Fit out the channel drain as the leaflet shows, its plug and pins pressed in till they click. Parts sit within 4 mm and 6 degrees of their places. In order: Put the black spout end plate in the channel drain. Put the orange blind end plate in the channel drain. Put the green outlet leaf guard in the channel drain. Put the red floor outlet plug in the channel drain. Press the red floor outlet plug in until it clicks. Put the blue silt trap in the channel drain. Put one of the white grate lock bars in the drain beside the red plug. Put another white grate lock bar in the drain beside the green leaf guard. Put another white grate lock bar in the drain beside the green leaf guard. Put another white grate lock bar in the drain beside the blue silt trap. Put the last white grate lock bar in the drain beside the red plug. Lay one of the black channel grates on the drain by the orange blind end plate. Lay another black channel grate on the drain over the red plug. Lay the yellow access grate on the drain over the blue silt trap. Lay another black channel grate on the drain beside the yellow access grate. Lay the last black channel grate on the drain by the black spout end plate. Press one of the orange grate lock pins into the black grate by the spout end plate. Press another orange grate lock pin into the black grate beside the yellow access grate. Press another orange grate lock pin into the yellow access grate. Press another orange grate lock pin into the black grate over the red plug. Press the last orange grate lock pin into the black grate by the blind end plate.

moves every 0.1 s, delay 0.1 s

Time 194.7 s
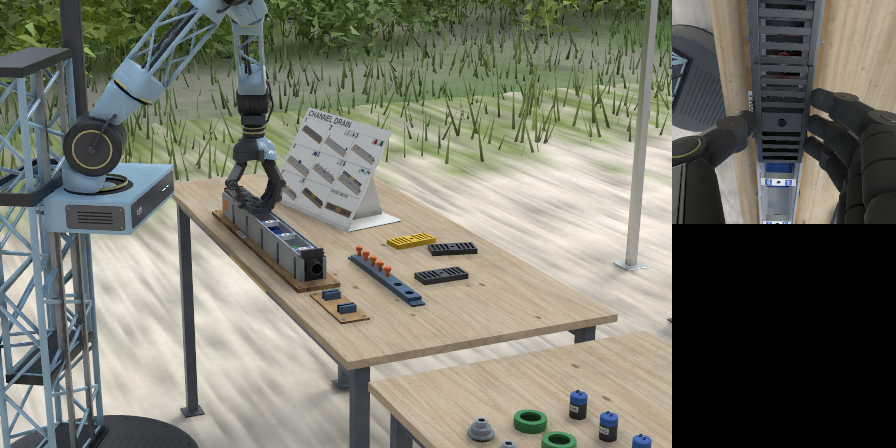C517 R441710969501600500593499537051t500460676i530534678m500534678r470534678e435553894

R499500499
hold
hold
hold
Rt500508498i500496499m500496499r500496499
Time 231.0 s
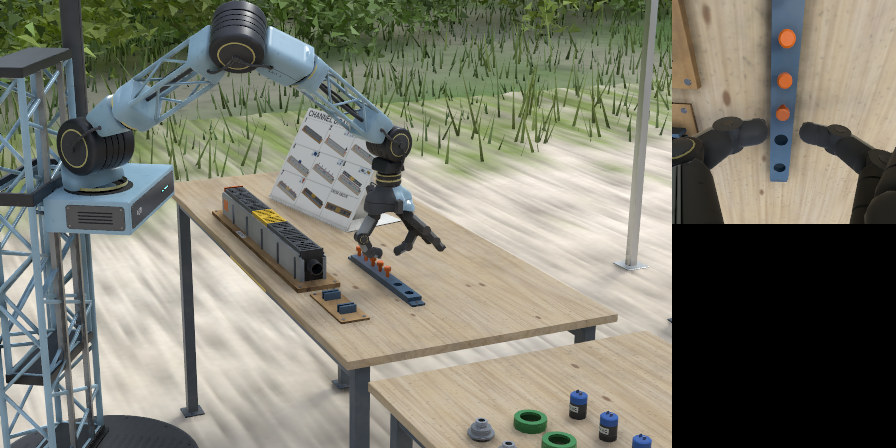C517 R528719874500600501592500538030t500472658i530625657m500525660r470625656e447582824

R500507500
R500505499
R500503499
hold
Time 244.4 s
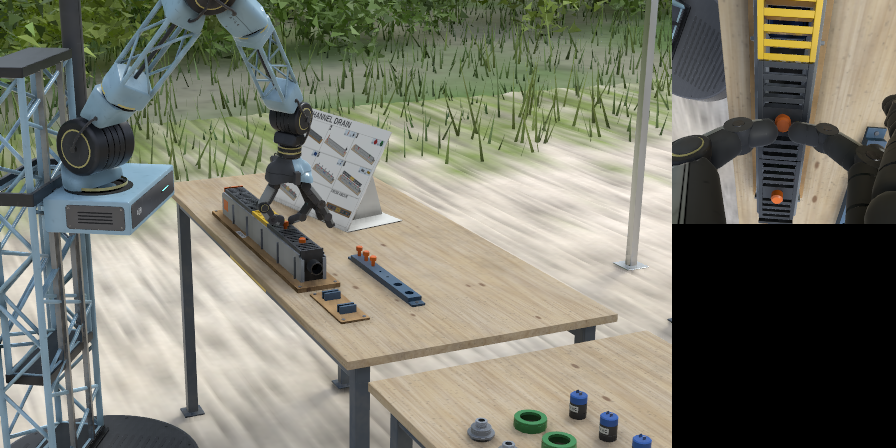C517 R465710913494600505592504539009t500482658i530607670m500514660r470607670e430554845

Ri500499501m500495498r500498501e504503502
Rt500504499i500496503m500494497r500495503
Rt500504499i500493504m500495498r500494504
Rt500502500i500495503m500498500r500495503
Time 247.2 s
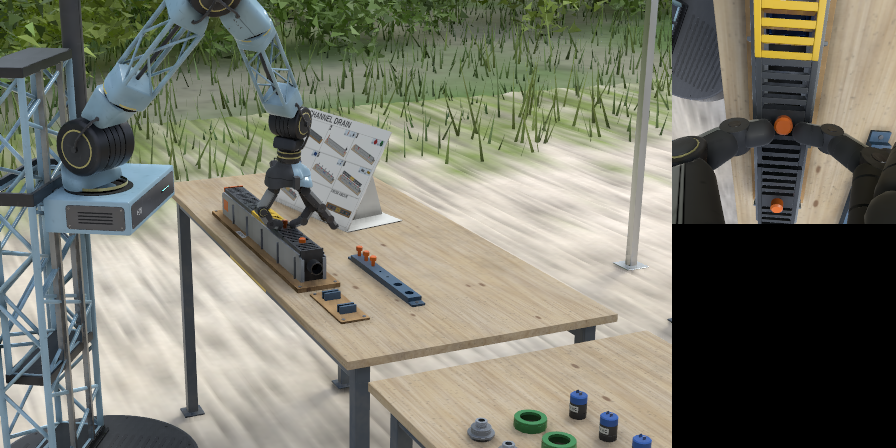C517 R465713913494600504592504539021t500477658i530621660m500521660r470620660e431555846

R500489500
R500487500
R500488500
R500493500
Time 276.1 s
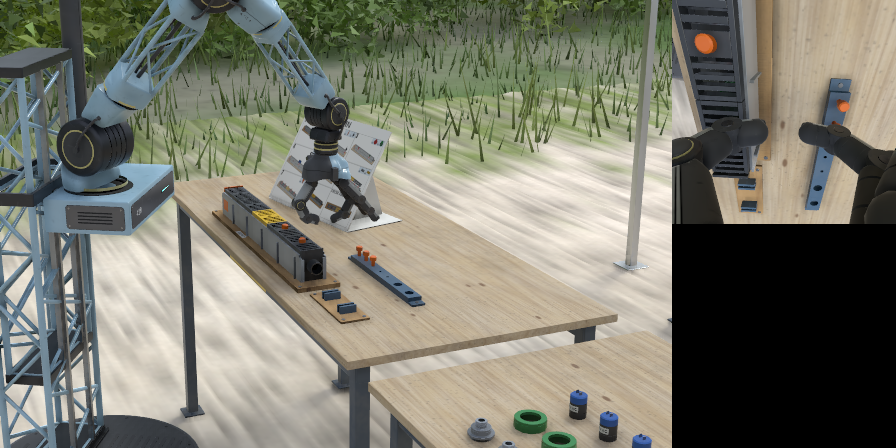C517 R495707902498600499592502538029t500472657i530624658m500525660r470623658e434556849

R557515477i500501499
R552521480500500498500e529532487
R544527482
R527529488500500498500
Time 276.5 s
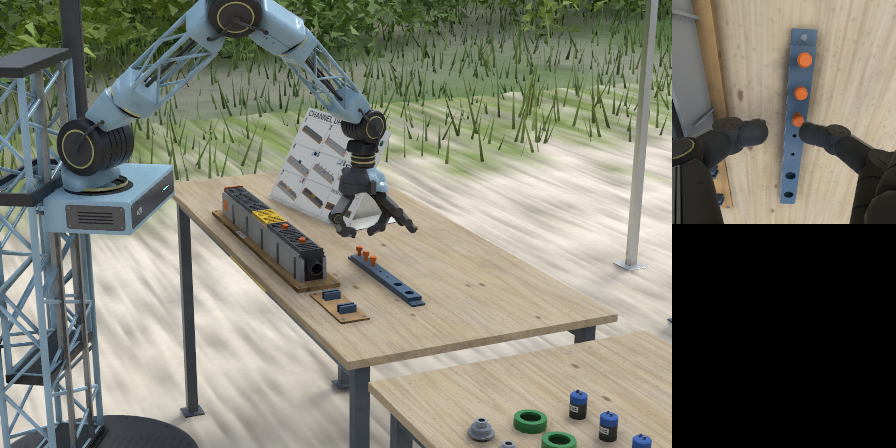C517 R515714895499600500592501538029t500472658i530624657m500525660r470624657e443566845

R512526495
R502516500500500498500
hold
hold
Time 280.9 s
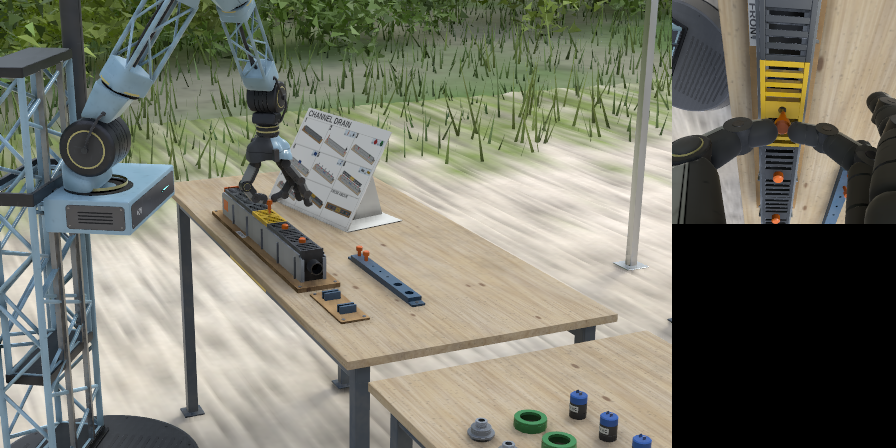C517 R453703941501600500592499539009t500481658i530594677m500514660r470595676e421543877

R500501501
R500503501501500501500
R500505501
R500506500
R500507500
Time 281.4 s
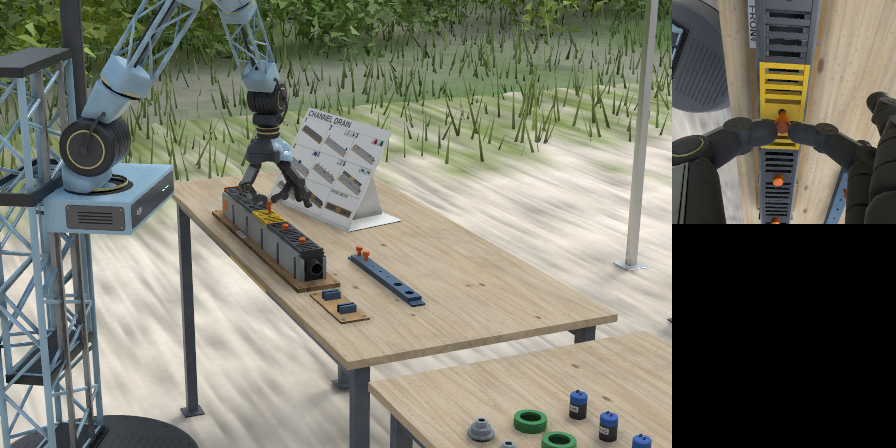C517 R453705942500600501592500539009t500481658i530594677m500514660r470595676e423544877

R500507500
R500506499
R500505500
R499504501
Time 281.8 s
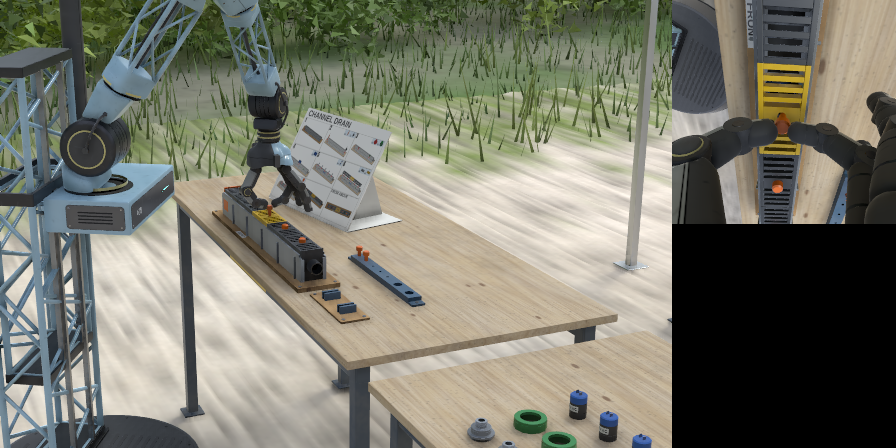C517 R453707941500600501592500539009t500481658i530594677m500514660r470595676e425545878

R500505501
R500505500
R500504500
R500503500
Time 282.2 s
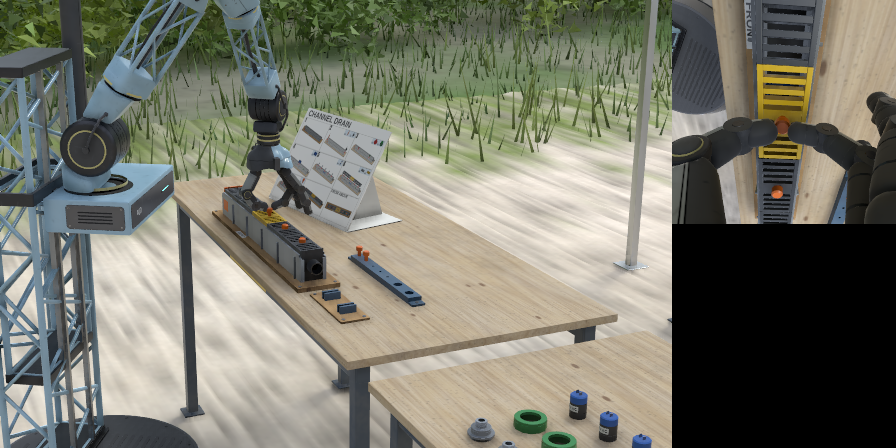C517 R453709942500600501592500539009t500481658i530594677m500514660r470595676e426546879

R500503500
hold
hold
R500500500
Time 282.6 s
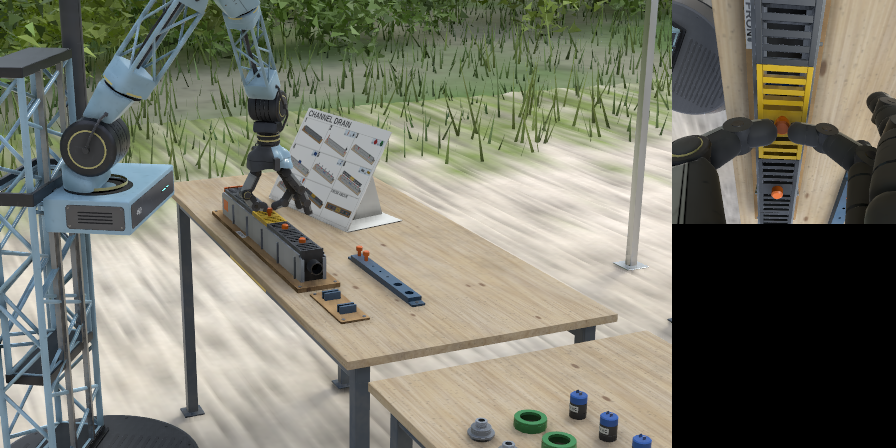C517 R453709942500600501592500539009t500481658i530594677m500514659r470595676e426546879

R500497500
R499497500
R499498499
R499501499
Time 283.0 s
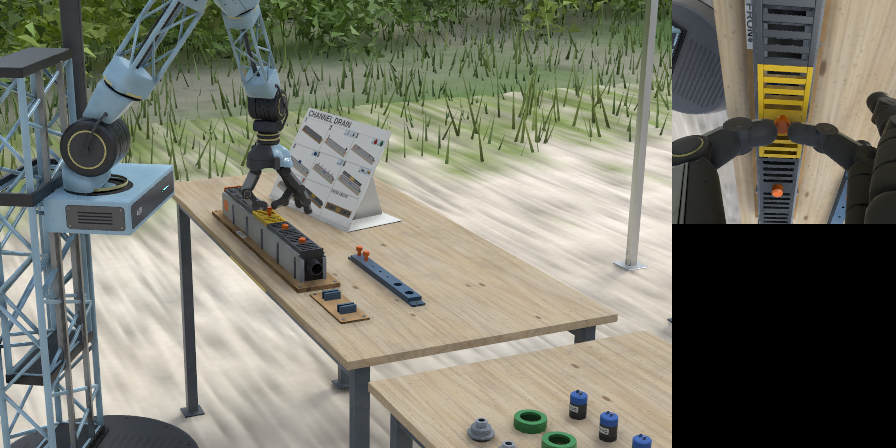C517 R453708942500600501592500539009t500481658i530594677m500514660r470595676e425545879

R500502499
R500503500
R500503500
hold
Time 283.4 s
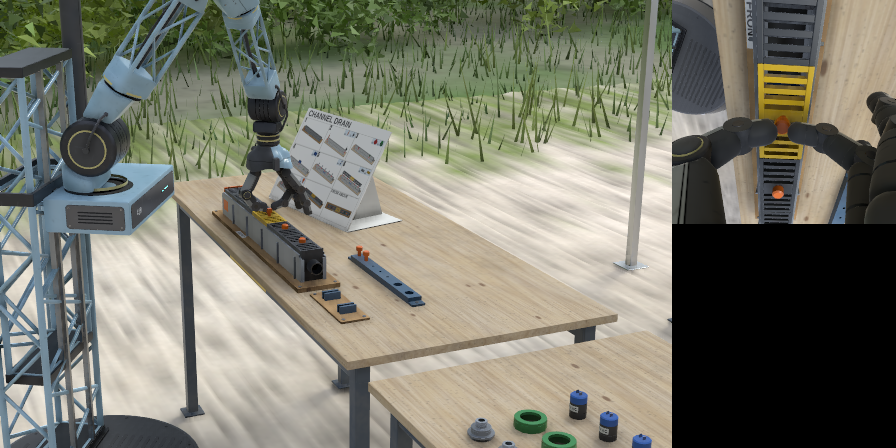C517 R453709942500600501592500539009t500481658i530594677m500514660r470595676e426546879

hold
R499504500
R499506500
R500506500
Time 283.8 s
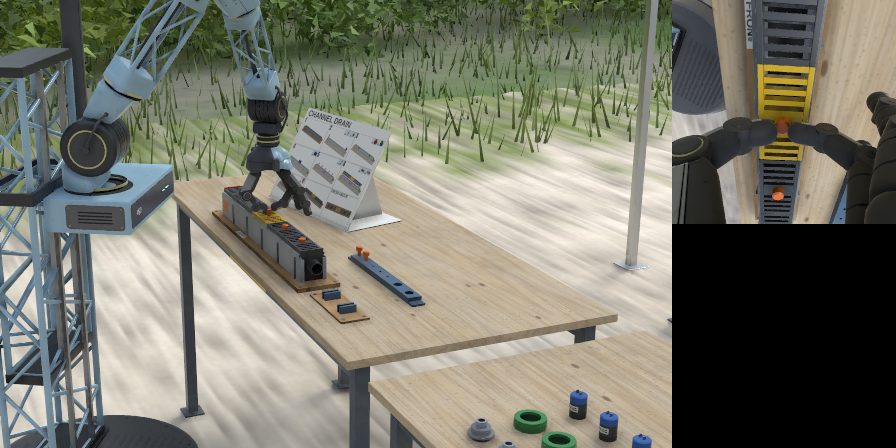C517 R453710942500600501592500539009t500481658i530594677m500514659r470595676e427546880

hold
hold
R501507499t500507497i500503499m500490495r500502499
R501511499t500512494i500506497m500482490r500505498
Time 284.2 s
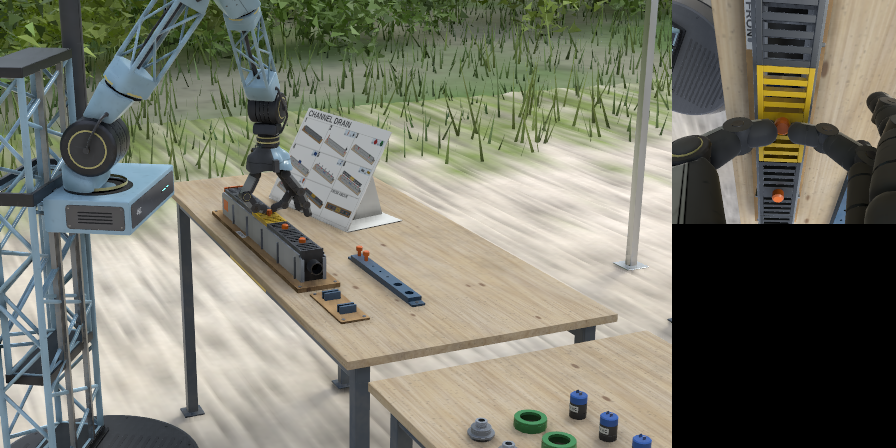C517 R453711942500600501592500539009t500481657i530595676m500514659r470595676e427546880

R501515499t500518491i500504498m500474484r500504498
R500515499t500518490i500500499r500501500
R500512500i500497501m500473484r500498501
Rt500517491r500497502
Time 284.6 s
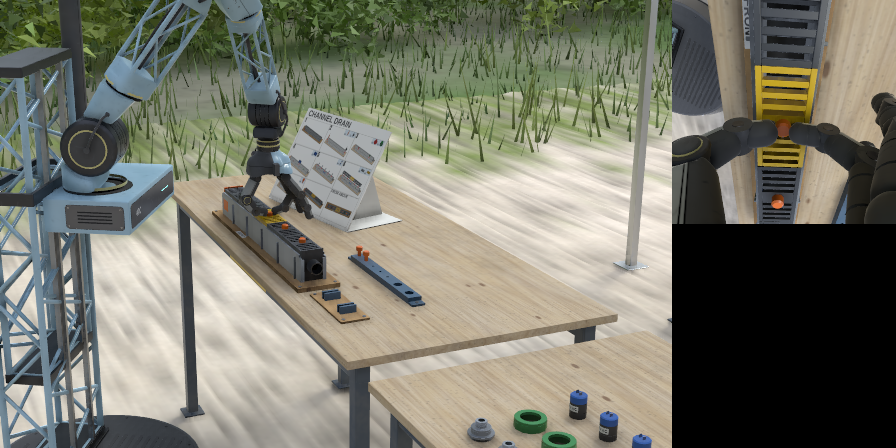C517 R453713942500600501592500539010t500482656i530597675m500515659r470598675e429547882

hold
hold
hold
hold
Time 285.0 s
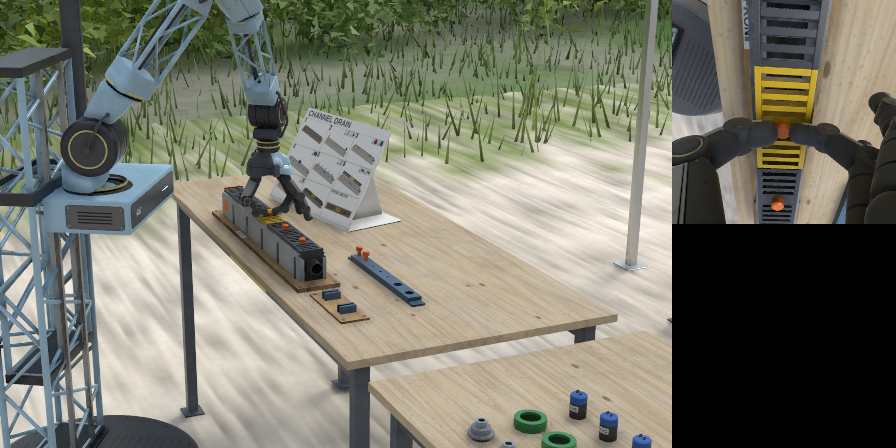C517 R453713942500600501592500539009t500482656i530596675m500515658r470596676e429547882

R500503499t500514493i500499501m500477487r500499500e504503497
R500498499500499501500t500506498m500489496e502501494
R500497499t500500499i500500499m500499500r500501500e500500495
R500498500500500500500t500499499i500500499m500500499r500501500e500499499
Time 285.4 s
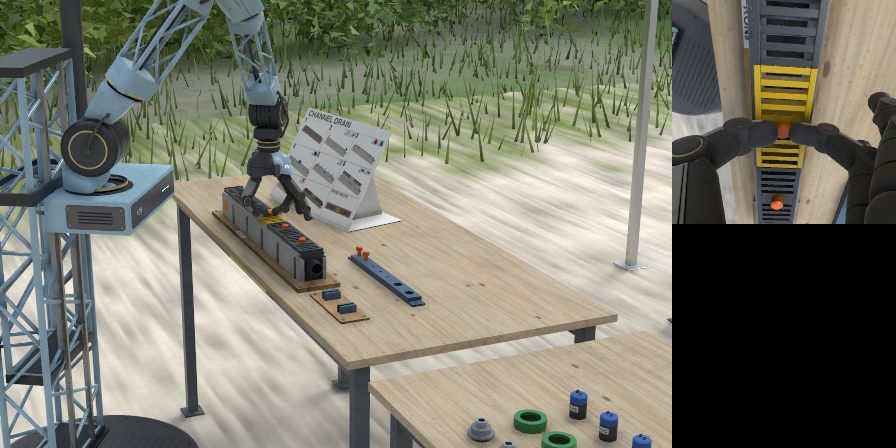C517 R453713941499600501592500539010t500482657i530595676m500515659r470595676e429548881

Rm500500499
R500498500t500499499i500501500m500500499
R501489499t500498499m500502499
R504480497t500493501i500507497m500507500r500506497
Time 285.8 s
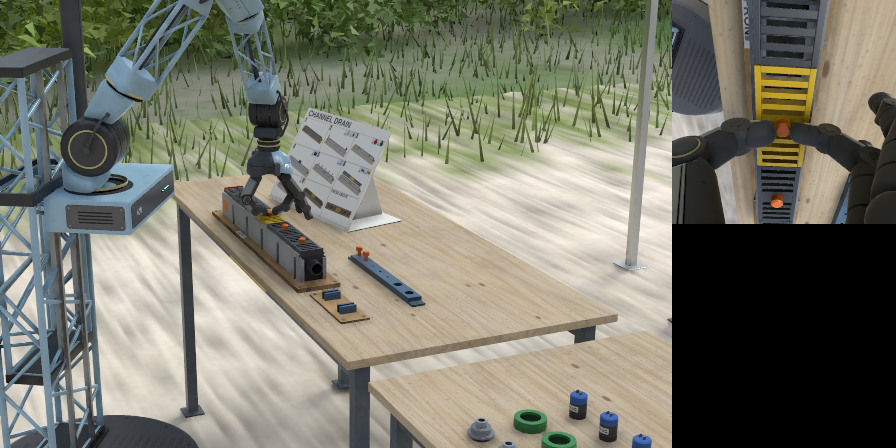C517 R453711942500600501592500539013t500480656i530596675m500516659r470596676e428547880

R518479487t500493501i500517491m500509500r500516491
R535484477t500494502i500520488m500507501r500521487
R549493470i500519487m500504501r500519487
R553498466i500513490e516514470
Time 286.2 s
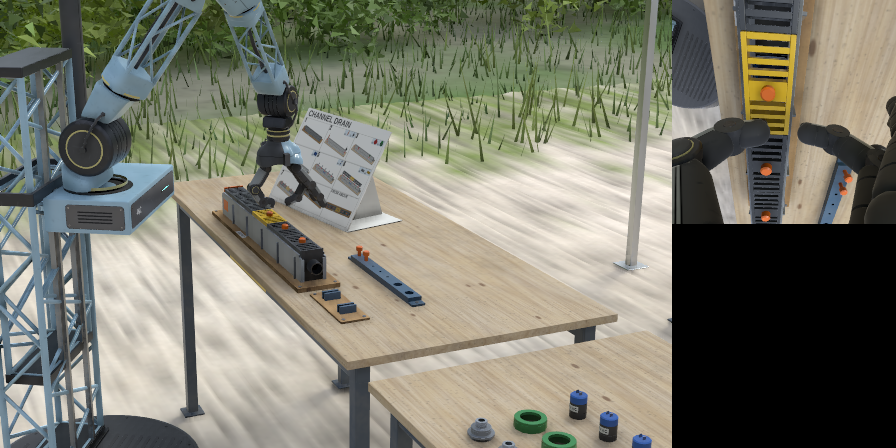C517 R462705936500600501592500539027t500474657i530613666m500524659r470613667e425545873

R554502465i500509493r500508493e519517471
R555504464r500505495e519518473
R555507465499501499500r500504496e520520477
R555509466e520522478
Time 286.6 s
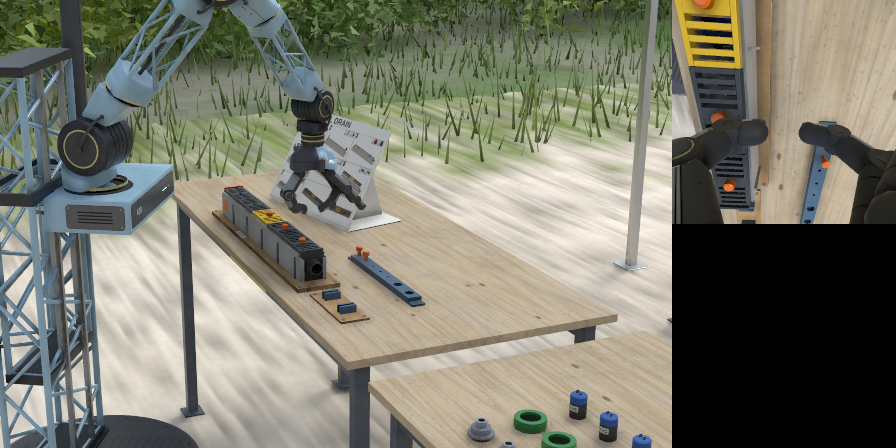C517 R484705922499600501592501539029t500472658i530624657m500525660r470623659e432551861

R554511466e521524480
R553514466e522525481
R548521469e524527484
R541527474e525529488
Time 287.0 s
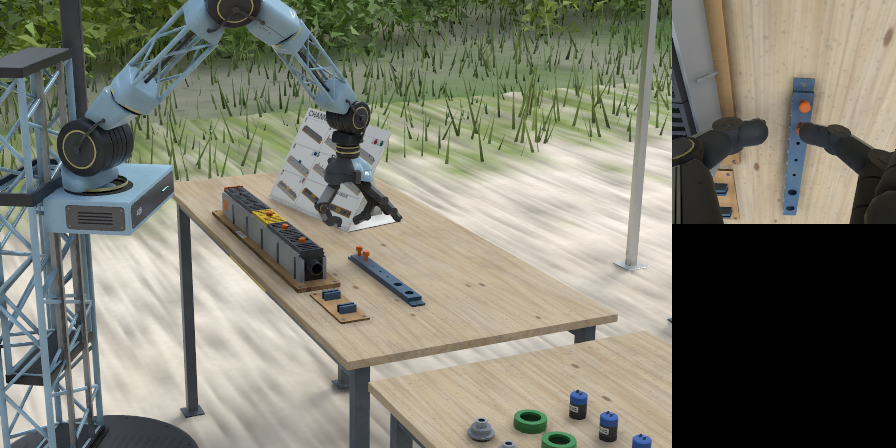C517 R506710908499600501592501538029t500472658i530624657m500525660r470624657e441561852

R526529483e521524494
R512526493e515517500
R503516499e507508503
Re502502503
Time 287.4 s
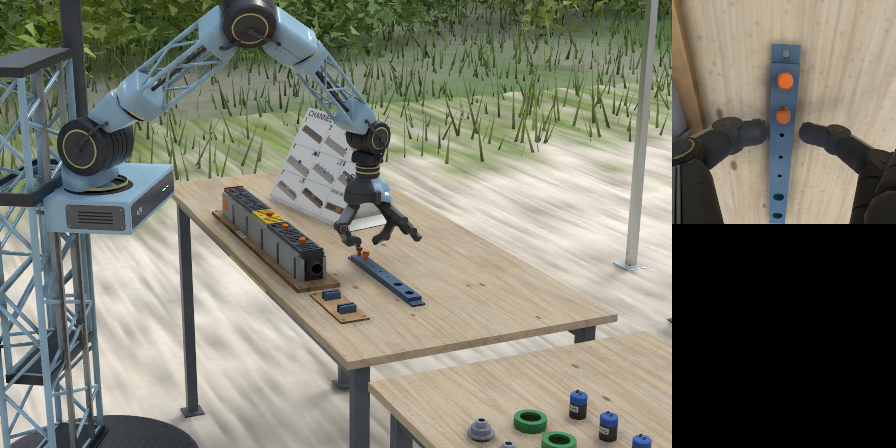C517 R516721902499600501592501538029t500472658i530624657m500525660r470624657e450572848

hold
R499499501
hold
hold
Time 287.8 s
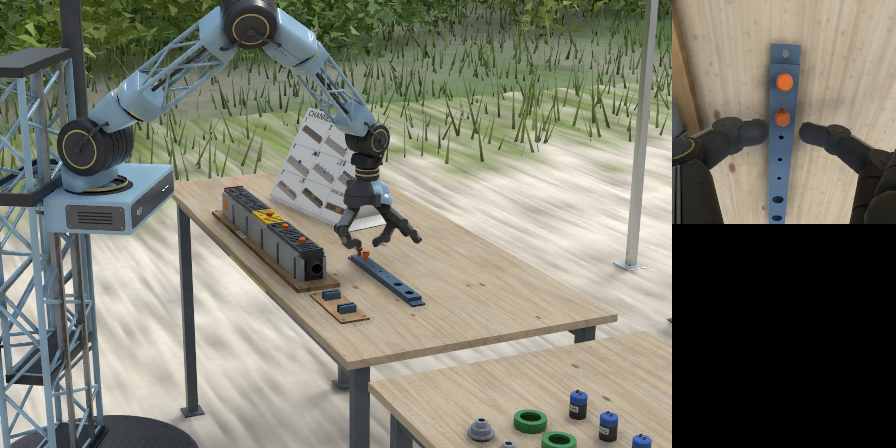C517 R516722902500600500592500538029t500472658i530624657m500525660r470624657e451572849

R499504500500500499500t500502500m500499500
R499508501t500505500m500495500
R499509501
R500508500499500500500t500504500m500495500
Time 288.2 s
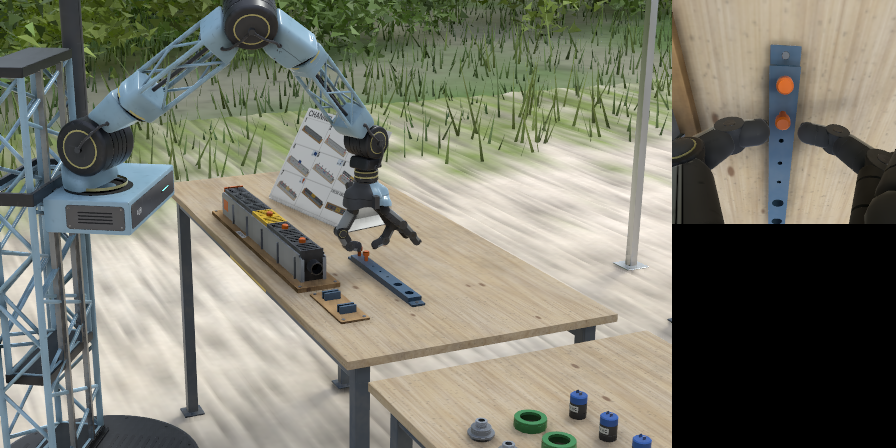C517 R515724903500600500592499538023t500476658i530624657m500522660r470624657e451573850

R500506499t500503500m500495500
R500504500t500503500m500495500
Rt500503500m500495500
Rt500504500m500495500
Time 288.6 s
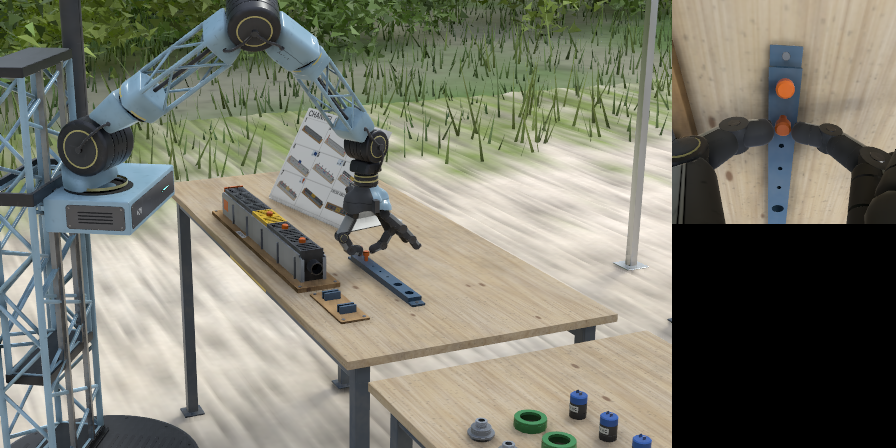C517 R515726903500600500592500538014t500479658i530624657m500516660r470624657e452574851

R500500500t500504500m500495500
Rt500499500m500500501
Rt500501498i500499501m500497498r500499501
Rt500502498i500494505m500495497r500496504
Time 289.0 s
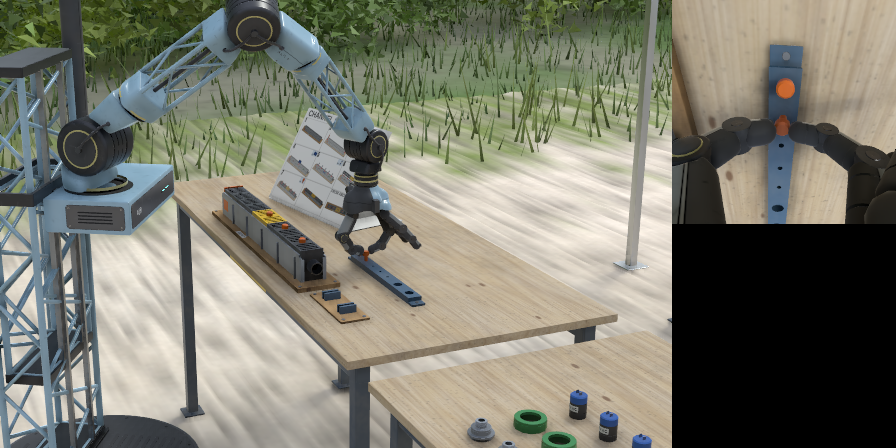C517 R515726903501600500592500538011t500480658i530624657m500515661r470624657e452574851

Ri500493506m500496497r500494505
Rt500503499i500492506m500495498r500492506
Ri500492506r500492506
R500494500i500493505r500493505
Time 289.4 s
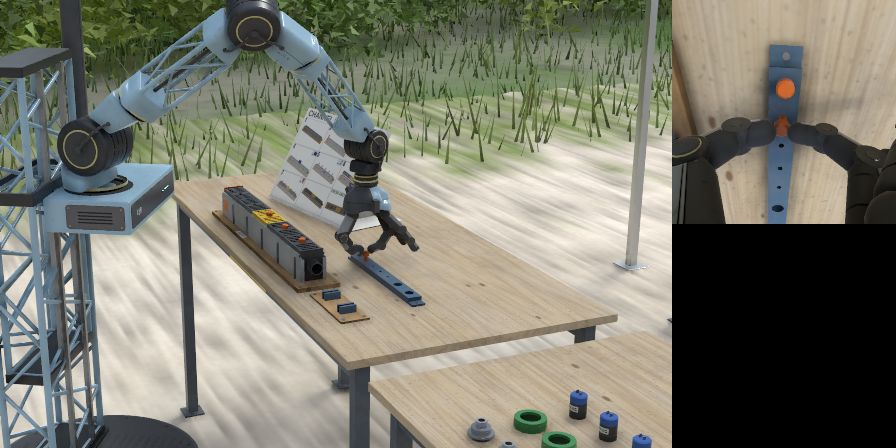C517 R515726903501600500592500538010t500480657i530616664m500513659r470617663e452574851

R500483501i500493505r500494504
R494470506t500504499m500495498r500494504e485483497
R484461514i500494503m500494497r500494504
R473460524t500505498i500494503r500493504
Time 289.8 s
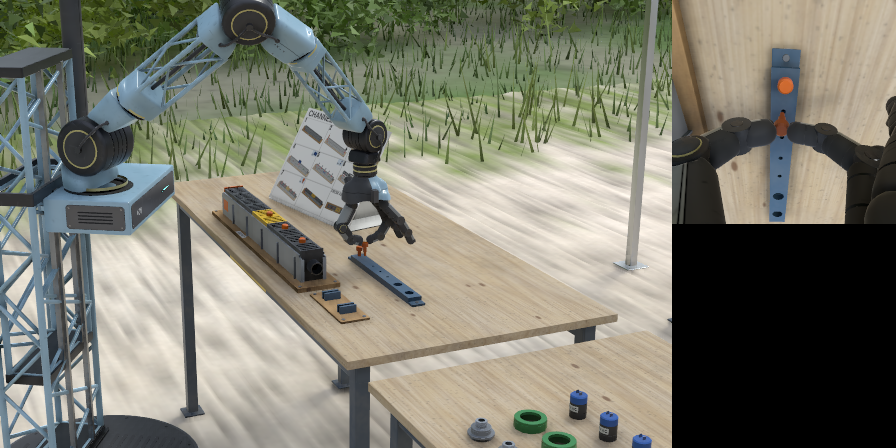C517 R513716905501600500592499538009t500480658i530608669m500513660r470609669e447567850

R463465535i500493504m500492496r500492505
R456473541t500506497i500493504r500492504
R453479542i500493504r500493504e478475522
R452483543i500494503r500494503e480479522
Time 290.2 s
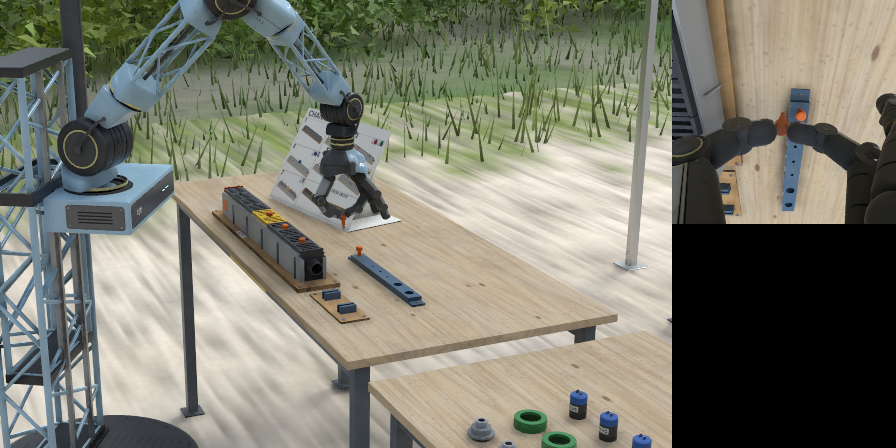C517 R496704920501600499592499538009t500481658i530600674m500513660r470600674e436555859

R452487544e482482524
R452489545i500497501r500497502e483483526
R451490545501500501500e484485526
R451492544e485487526
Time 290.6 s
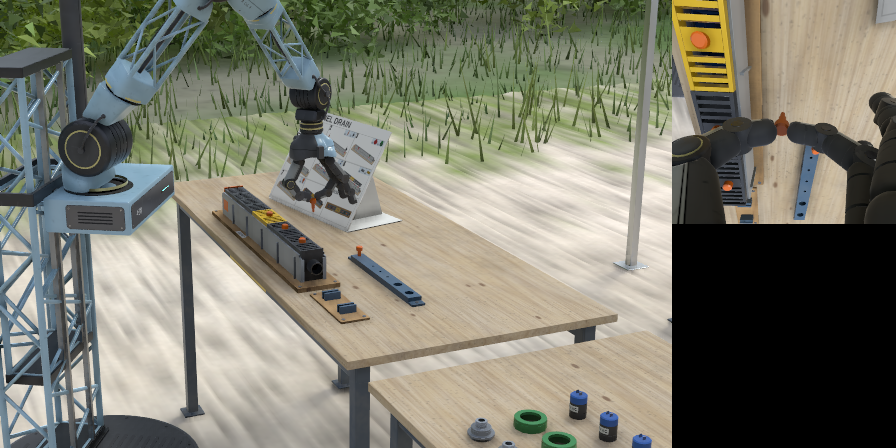C517 R479699935501600499592499538009t500481658i530596676m500513660r470596676e431549867

R451493545e486489527
R452495545e488492528
R452497545e490493529
R452501543e493497530
